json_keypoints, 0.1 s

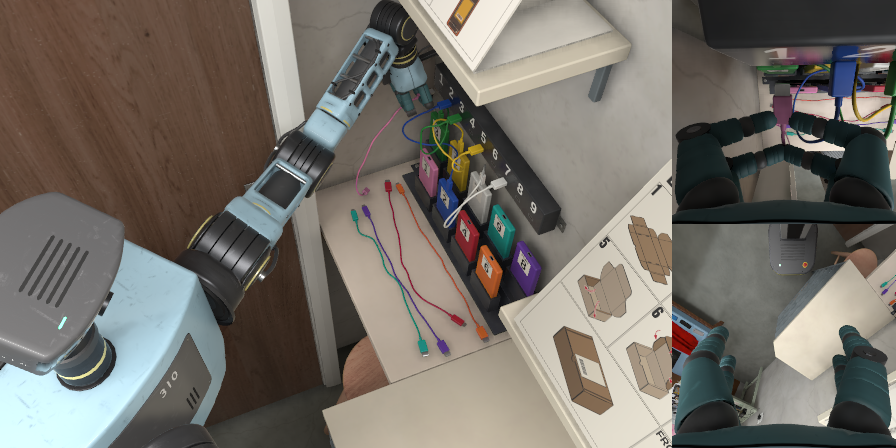R 330 -81 565, 0 0 -100, 0 100 0, 112, tips 19 -66 131, 19 66 131, -19 66 131, -19 -66 131. L 92 808 284, 12 15 -98, 74 -67 -1, 9, tips 19 11 108, 19 -14 109, -19 -5 107, -19 5 107. Base. Camera 502 -124 1240, -34 50 -80, 87 49 -6
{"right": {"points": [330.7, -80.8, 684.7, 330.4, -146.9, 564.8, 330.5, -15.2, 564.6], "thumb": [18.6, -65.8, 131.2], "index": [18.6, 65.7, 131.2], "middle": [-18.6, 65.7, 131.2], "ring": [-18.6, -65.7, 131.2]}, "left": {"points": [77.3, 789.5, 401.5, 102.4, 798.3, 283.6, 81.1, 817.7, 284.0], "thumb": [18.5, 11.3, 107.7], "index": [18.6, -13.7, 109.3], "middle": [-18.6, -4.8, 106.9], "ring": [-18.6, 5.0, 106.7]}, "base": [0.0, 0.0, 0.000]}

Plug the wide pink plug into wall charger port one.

{"right": {"points": [330.8, -80.8, 684.7, 330.5, -146.9, 564.8, 330.5, -15.2, 564.5]}, "left": {"points": [80.5, 796.4, 402.6, 100.5, 805.6, 284.2, 85.6, 819.0, 284.4], "thumb": [18.5, -0.7, 98.5], "index": [18.6, 6.8, 91.5], "middle": [-18.6, 10.2, 91.9], "ring": [-18.6, -9.5, 93.1]}, "base": [0.1, 0.1, 0.000]}
